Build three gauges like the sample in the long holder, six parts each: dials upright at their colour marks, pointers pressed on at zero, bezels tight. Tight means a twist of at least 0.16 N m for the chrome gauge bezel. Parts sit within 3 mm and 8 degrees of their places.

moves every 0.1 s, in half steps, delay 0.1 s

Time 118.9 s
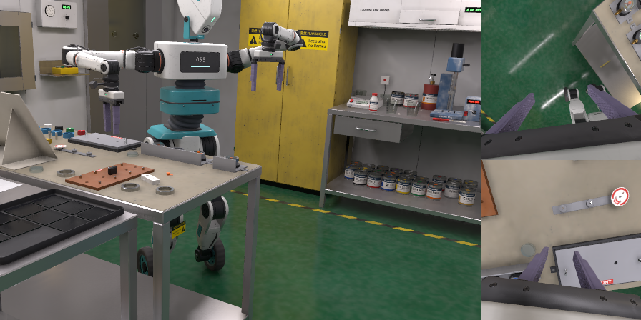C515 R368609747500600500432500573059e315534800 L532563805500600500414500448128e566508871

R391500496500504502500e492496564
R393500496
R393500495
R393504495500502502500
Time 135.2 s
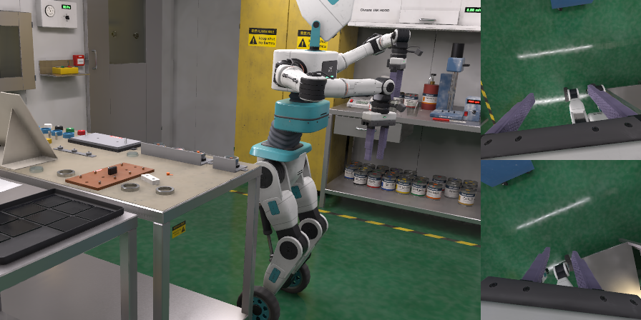C515 R628609685498600498415497448052e562542654 L674564792500600500453500412128e668508866

B504500499
B503500495
B506500488
B510500481
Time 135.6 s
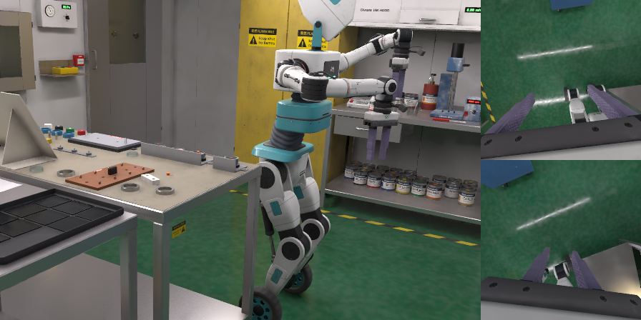C515 R630609683498600498414497449052e563542652 L676563790500600500452500412128e671508864

B514499474
B518499467
R498500498 L500500498 B521499461
B524499456
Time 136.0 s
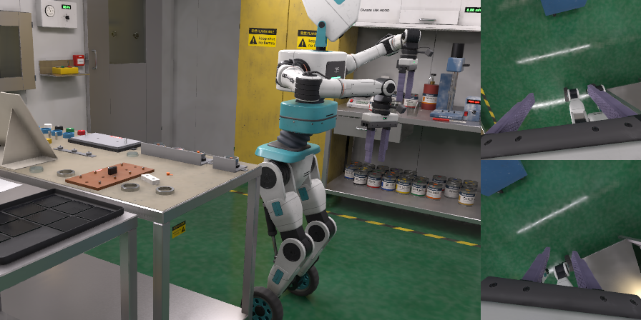C515 R626609675498600498410498456052e558542650 L682563776500600500445500417128e681508853

B527499450
B530499444
L500500498 B532498440
B534498435
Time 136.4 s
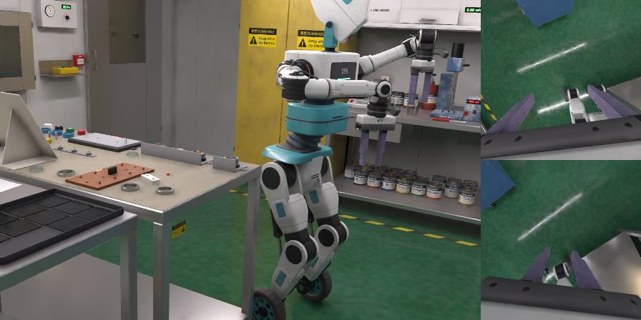C515 R618609660498600499404497471052e547542647 L689563751500600500432500427128e700508828

L498500498 B537498431
R498500500 B539498427
B540497424
B541497422
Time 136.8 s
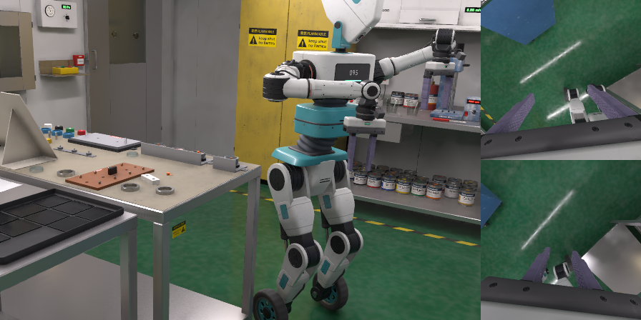C515 R602609642498600499400497493052e531542645 L692564716500600500418500443128e719508790

B543497420
B544496418
B544496417
R498502500 B544497417
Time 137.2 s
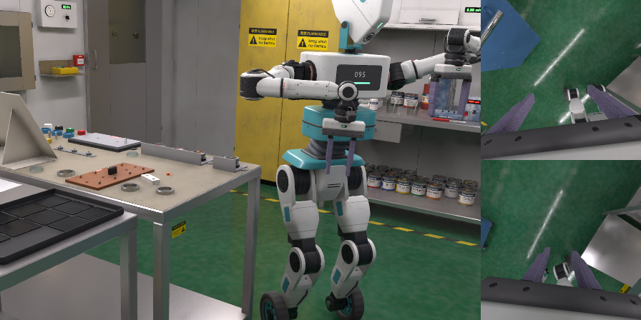C515 R581609627497600500402497517052e512542647 L686564676500600500406500465128e730508742

B544497417
B544497417
B544497418
B542497420
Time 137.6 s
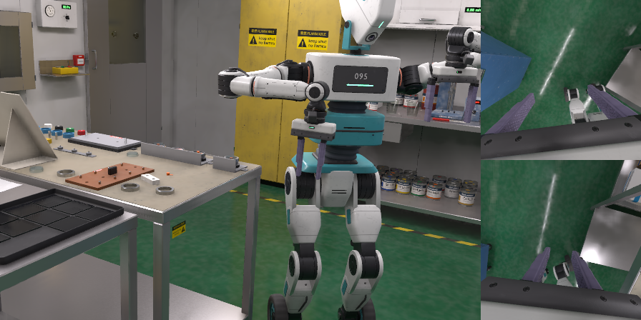C515 R555609617497600500409498542052e494542653 L670564638500600500401500490128e729508690

B541497423
B539497426
B538497430
B536498433
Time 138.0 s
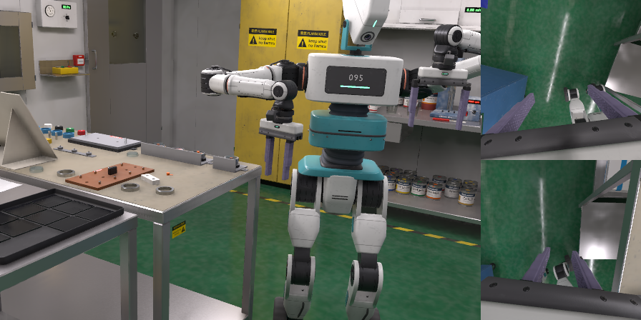C515 R533609614498600501420498560052e479542664 L650564611500600500401500511128e716508644

B533498437
B530498442
B528499448
B525499453
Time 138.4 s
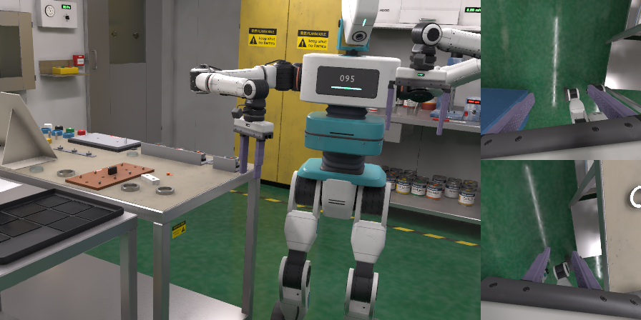C515 R513609615498600501433498574052e469542675 L626564590500600500405500530128e698508609

R502500498 L502500500 B522499459
B519499465
B516500471
L502500500 B512500477
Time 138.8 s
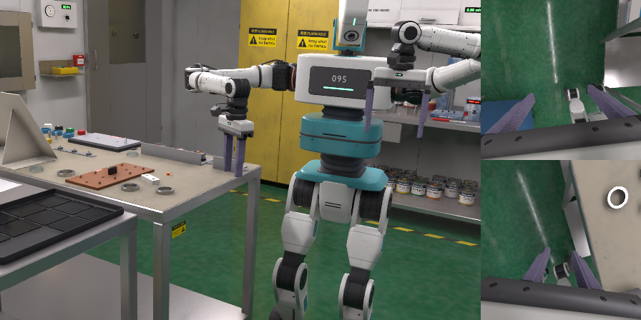C515 R499609618498600502443498582052e464542682 L608563578500600500409500542128e682508588

B508500484
R502498500 B504500491
L502500500
hold
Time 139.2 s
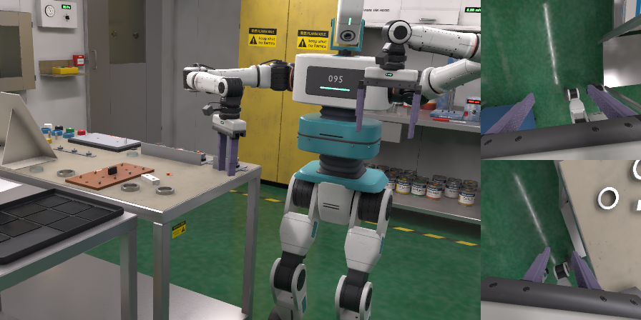C515 R494609620498600502447498585052e462542686 L601563575500600500412500547128e675508580

hold
hold
hold
B503500500
B508500500
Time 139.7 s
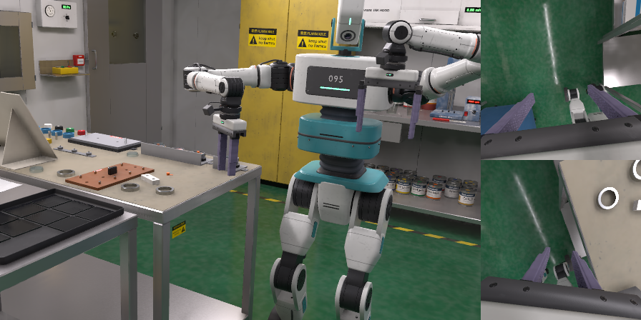C515 R494609620498600502447497585052e462542686 L601564575500600500412500547128e675508581

B515500500
B523500499
B530500499
B536500499
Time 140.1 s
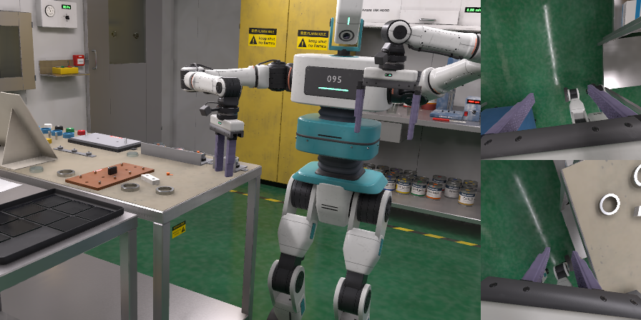C515 R491608614498600502447498585052e459542681 L598563569500600500412500547128e672508575

B542500499
B547500499
B552500499
B557500498
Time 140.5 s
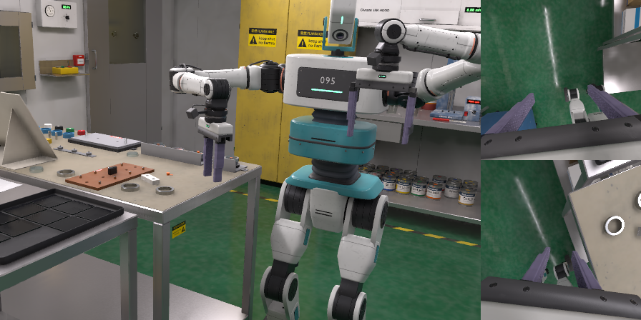C515 R483609599498600502448498585052e451542665 L590563553500600500412500547128e664508559

B561500498
B564500498
B567500498
B569500498
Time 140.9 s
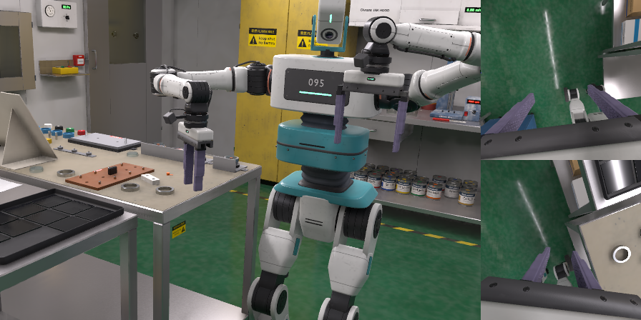C515 R470609576498600502448497585052e438542642 L576564530500600500412500547128e650508535

B570500499
B571500499
B571499498
B571499498
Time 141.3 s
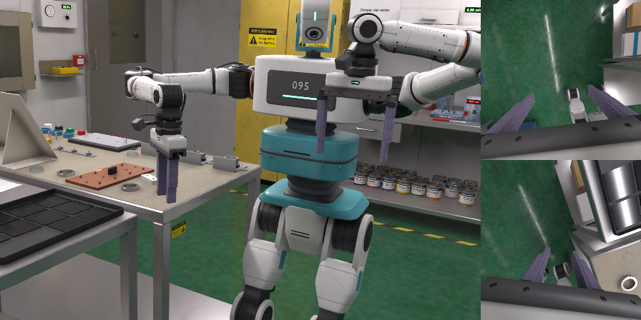C515 R455609549498600502449497586052e424542616 L561564503500600500412500548128e635508508

B570500498
B567500498
B564500498
B561500498
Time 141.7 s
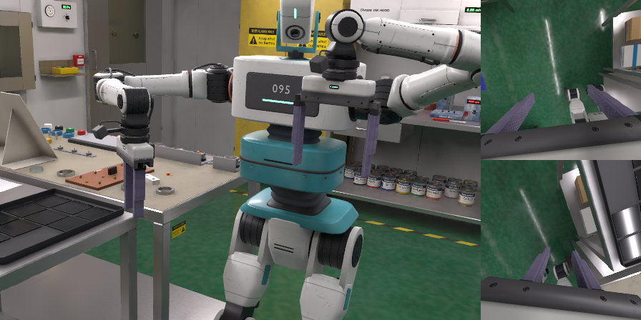C515 R439609523498600502449497586052e409542590 L545564475500600500412500548128e620508480

B558500499
B553500499
B548500499
B542500499
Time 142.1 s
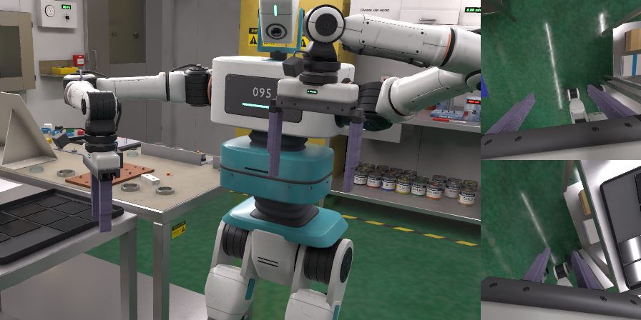C515 R428609503498600502449497586052e396542568 L534564455500600500413500549128e607508457

B536500499
B530500499
B524500499
B517500499
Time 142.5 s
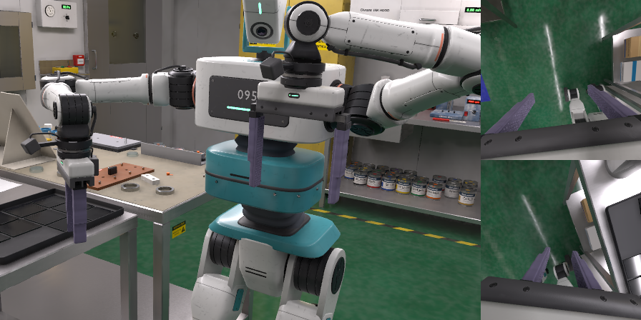C515 R419609488498600502450497586052e388542554 L525564440500600500413500549128e598508443

B510500500
B504500498
B506500490
B513500476
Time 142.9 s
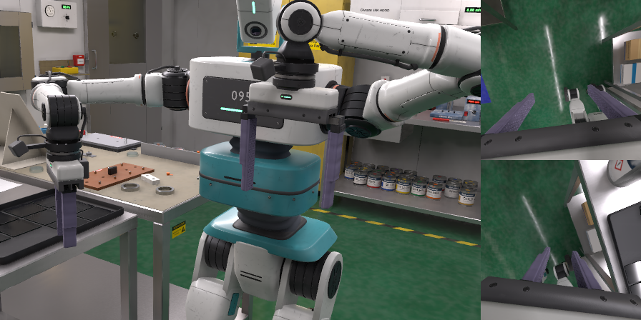C515 R416609482498600502450497586052e386542550 L521564434500600500413500549128e595508438

B523499462
R496502499 L494502497 B530498449
B536498439
B540498432
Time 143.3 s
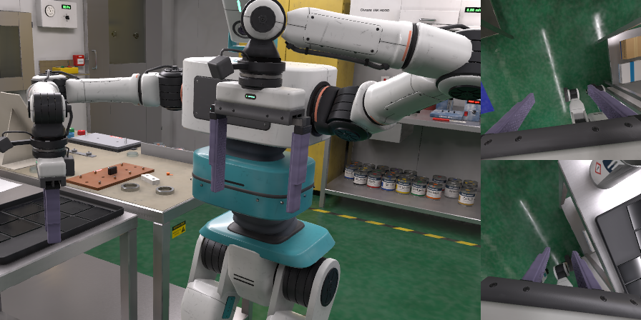C515 R405609487498600502460497591052e382542557 L505564428500600500419500558128e579508423

B542498429
R500502500 B541497429
B538497433
B534498440
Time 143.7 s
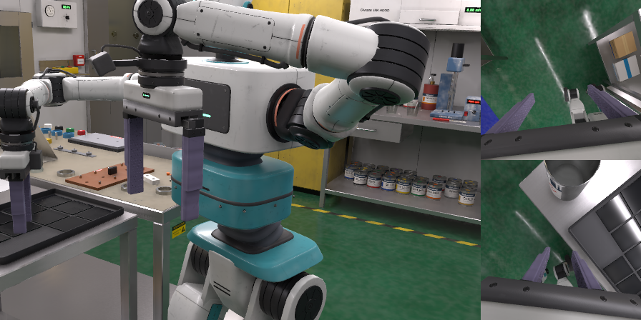C515 R385609498499600502480497598052e378542572 L469564419500600500433500574128e541508399

B529499449
B522499461
B514499476
R502498500 B506500490
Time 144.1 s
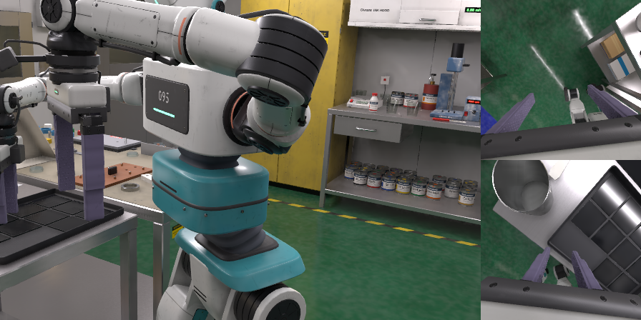C515 R372609510499600502496498600052e377542584 L443564418500600500446500584128e510508387

R502498498 L504498499
L504500499
hold
hold
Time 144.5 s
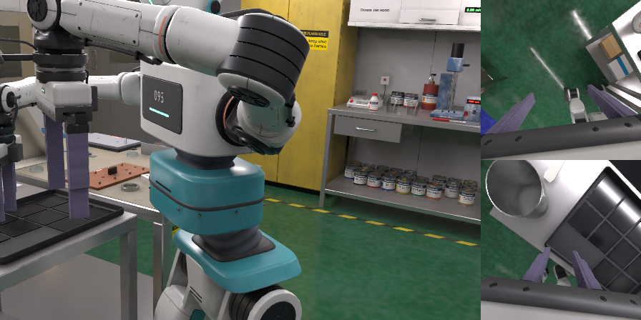C515 R371609511499600502498498600052e377542584 L440564418500600500447500585128e507508386

hold
hold
R494500519502492500506
R488500545502484500500
